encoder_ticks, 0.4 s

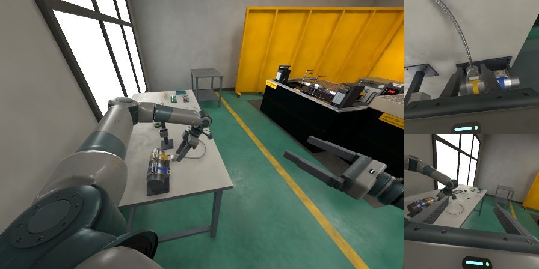R joints 34 15 -13 124 -107 67 -16, 592 5 343, 36 93 -7, 93 -36 0, 128. L joints 89 59 -105 98 -94 107 -2, 487 501 90, -41 36 -84, -66 -75 1, 50. Torso joints 699. Camera 125 55 640, 64 49 -59, 61 -79 0
2437,2219,1897,3454,829,2812,1862,128,3059,2715,855,3161,982,3270,2026,50,699

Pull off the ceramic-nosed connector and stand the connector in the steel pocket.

2438,2219,1898,3453,829,2812,1863,128,3058,2725,829,3171,975,3243,2036,50,698
